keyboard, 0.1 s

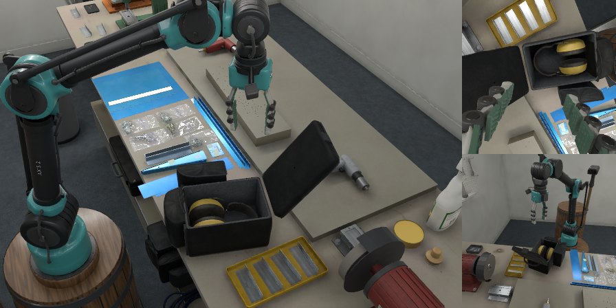R 54 666 827, 4 100 -1, -97 4 23, 66. Camera 1056, 1 68 74, 100 -1 0

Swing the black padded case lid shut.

> d23 f4 w5 q3
